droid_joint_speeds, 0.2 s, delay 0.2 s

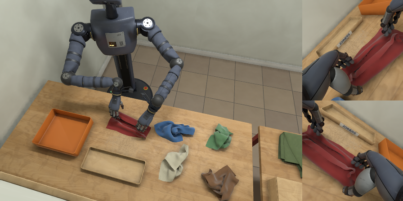R joints 69 19 -90 101 32 -93 109, 539 -21 60, 6 10 -99, 91 -42 1, 67, tips 15 6 124, 21 88 125, 4 87 125, -12 88 122, -27 88 109. L joints 65 34 -70 72 84 -53 -13, 640 124 62, -8 -10 -99, -70 72 -1, 67, tips 15 -6 125, 21 -87 126, 4 -88 125, -13 -88 122, -28 -90 109. Torso joints 682. Base. Camera 1194 135 1219, -53 5 -85, 11 99 -1

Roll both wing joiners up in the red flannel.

[-0.09, -0.05, 0.05, -0.05, -0.08, -0.09, 0.25, 0.30, 0.000, 0.000, 0.000, 0.000, 0.000, 0.000, 0.000, 0.000, 0.000, 0.000, 0.000, 0.000, 0.000, 0.000, 0.000, -0.05, 0.04, -0.02, 0.11, -0.19, 0.10, 0.42, 0.30, 0.000, 0.000, 0.000, 0.000, 0.000, 0.000, 0.000, 0.000, 0.000, 0.000, 0.000, 0.000, 0.000, 0.000, 0.000, 0.000, 0.000, 0.000, 0.00]
